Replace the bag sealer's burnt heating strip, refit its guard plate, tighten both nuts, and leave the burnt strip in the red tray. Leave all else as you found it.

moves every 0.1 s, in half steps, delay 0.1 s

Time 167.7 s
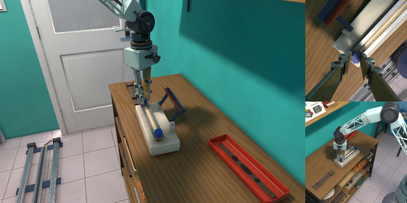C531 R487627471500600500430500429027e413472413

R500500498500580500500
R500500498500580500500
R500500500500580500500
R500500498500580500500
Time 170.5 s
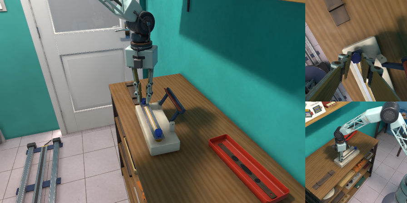C531 R487627471500600500594500466027e413472413

R500500500500550500500
hold
hold
R500500500500500500511
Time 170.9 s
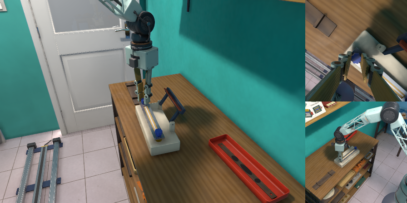C531 R487627471500600500576500434027e413472413

hold
hold
hold
hold
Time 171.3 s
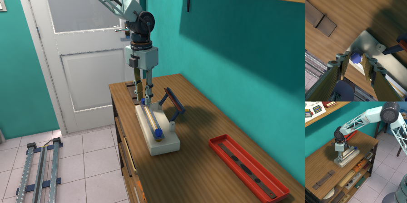C531 R487627471500600500575500434038e413472413

R500500500500478500500
R500500500500450500500
R500500500500430500500
R500500500500422500500
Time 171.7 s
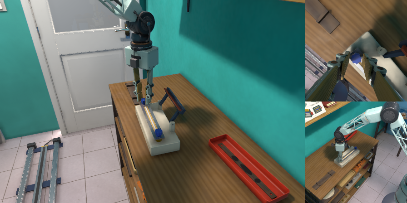C531 R487627471500600500586500449038e413472413

R500500500500420500500
R500500500500420500500
R500500500500420500500
R500500500500420500500
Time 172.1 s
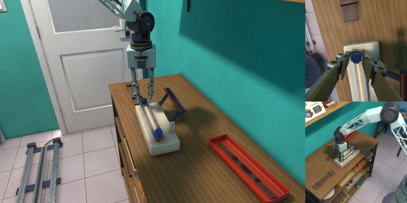C531 R487627471500600500600500507038e413472413

R500500500500420500500
R500500500500420500500
R500500500500420500500
R500500500500420500500
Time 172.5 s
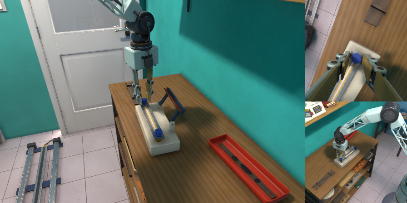C531 R487627471500600500578500563038e413472413

R500500500500420500500
R500500500500420500500
R500500500500420500500
R500500500500422500500
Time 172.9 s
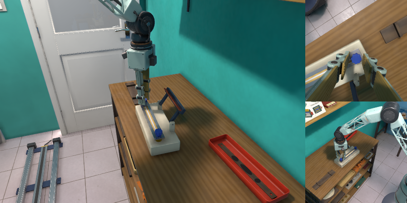C531 R487627471500600500527500596038e413472413

R500500500500422500500
R500500500500420500500
R500500500500420500500
R500500500500420500500
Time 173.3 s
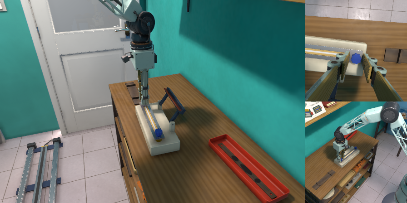C531 R487627471500600500468500595038e413472413

R500500500500420500500
R500500500500420498500
R500500500500420498500
R500500500500420500500
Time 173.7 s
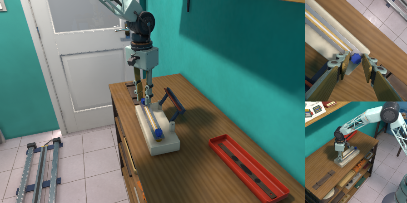C531 R487628471500600500419500559038e413472413

R502502500500420500500
R500500500500420500500
R500500500500420500500
R500500500500420500500
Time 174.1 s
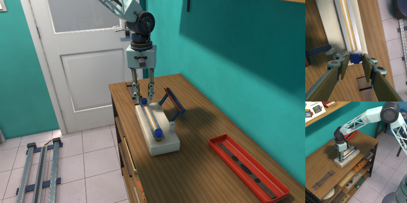C531 R487628471500600500400500502038e413472413

R500500500500420500500
R500500500500420500500
R500500500500420498500
R500500500500420498500
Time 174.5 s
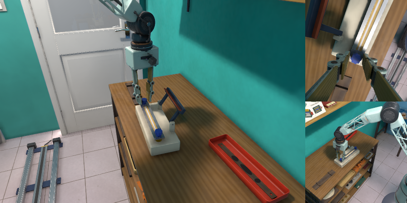C531 R487628471500600500417500444038e413472413

R500498500500420500500
R500500500500420500500
R500500500500420500500
R500500500500420500500
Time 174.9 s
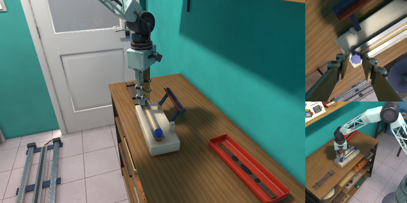C531 R487628471500600500464500407038e413472413

R500502500500420500500
R500500500500424500500
R500498500500428500500
R500500500500448500500
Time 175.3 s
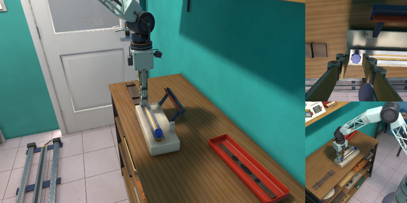C531 R487627471500600500523500403038e413472413

R500500500500478500500
hold
R500500500500500500462
hold
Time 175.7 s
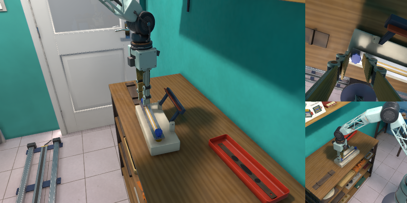C531 R487627471500600500546500411038e413472413

hold
hold
hold
hold
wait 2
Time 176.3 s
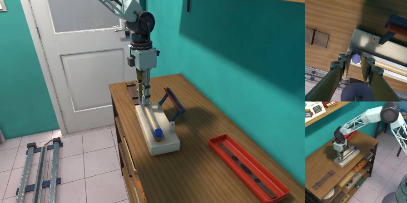C531 R487627471500600500546500411028e413472413

hold
R500500500500520500500
R500500500500548500500
R500500500500568500500
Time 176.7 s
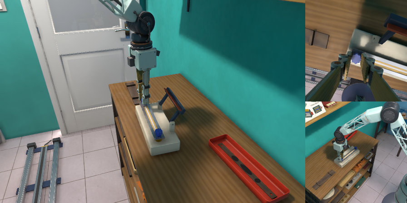C531 R487627471500600500541500409027e413472413

R500500500500576500500
R500500500500580500500
R500500500500580500500
R500500500500580500500
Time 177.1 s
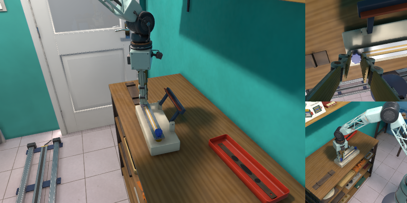C531 R487627471500600500486500401027e413472413

R500500500500580500500
R500500500500580500500
R500500500500580500500
R500500500500580500500
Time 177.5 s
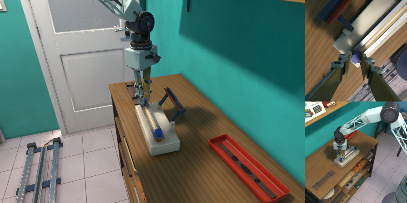C531 R487628471500600500432500427027e413472413

R500500498500580500500
R500500498500580500500
R500500498500580500500
R500500500500580500500
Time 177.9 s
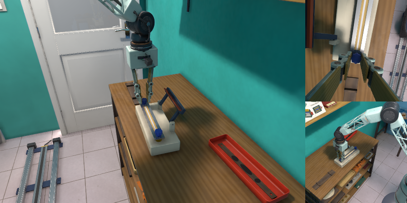C531 R487628471500600500402500479027e413472413

R500500500500580500500
R500500498500580500500
R500500498500580500500
R500500498500580500500
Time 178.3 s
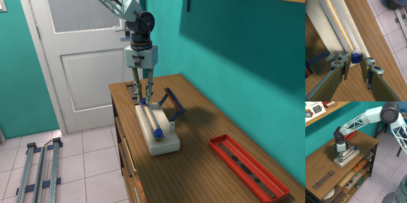C531 R487628471500600500408500539027e413472413

R500500498500580500500
R500500498500580500500
R500500498500580500500
R500500500500580500500
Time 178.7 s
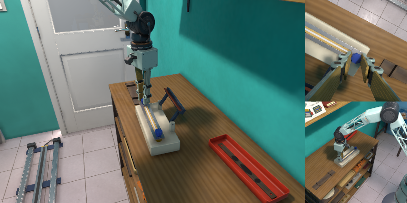C531 R487628471500600500447500585027e413473413

R500500500500580500500
R500500500500580500500
R500500498500580500500
R500500500500580500500
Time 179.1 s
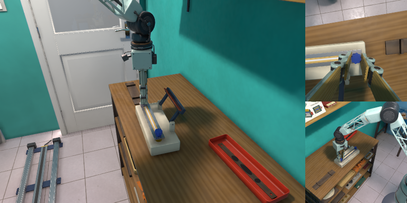C531 R487628471500600500505500600027e413473413

R500500500500580500500
R500500500500580500500
R500500500500580500500
R500500500500580500500
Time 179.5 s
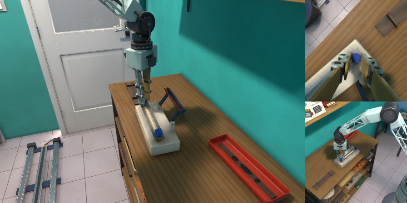C531 R487628471500600500561500579027e413473413

R500500500500580500500
R500500500500580500500
R500500500500580500500
R500500500500580500500
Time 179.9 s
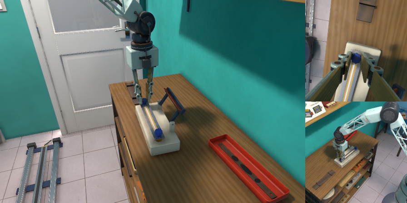C531 R487628471500600500596500529027e413473413

R500500500500580500500
R500500500500580500500
R500500500500578500500
R500500500500574500500
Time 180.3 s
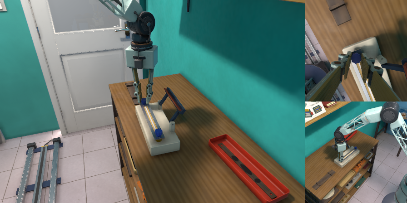C531 R487628471500600500595500469027e413472413

R500500500500556500500
R500500500500526500500
hold
R500500500500502500500
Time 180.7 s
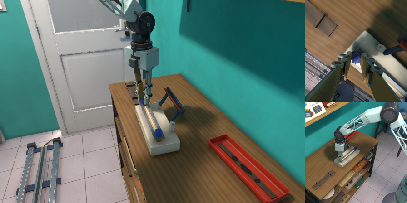C531 R487628471500600500576500435027e413472413

hold
hold
R500500500500500500511
hold
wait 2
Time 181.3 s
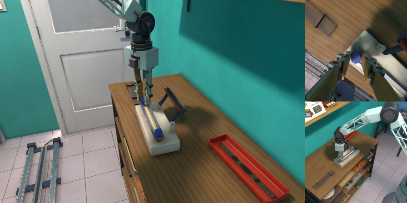C531 R487628471500600500576500435038e413472413

R500500500500488500500
R500500500500464500500
R500500500500442500500
R500500500500428500500
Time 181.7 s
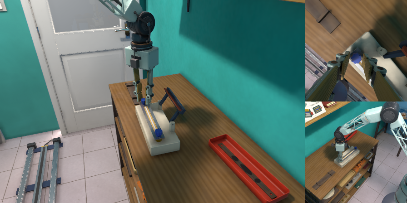C531 R487628471500600500586500449038e413472413

R500500500500422500500
R500500500500420500500
R500500500500420500500
R500500500500420500500
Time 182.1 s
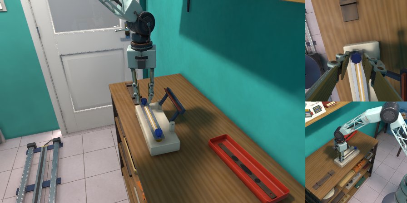C531 R487628471500600500600500506038e413472413

R500500500500420500500
R500500500500428500500
R500500500500440500500
R500500500500464500500
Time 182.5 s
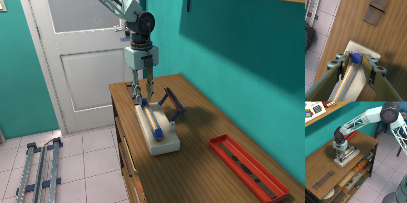C531 R487628471500600500581500559038e413473413

R500500500500488500500
hold
R500500500500500500462
hold
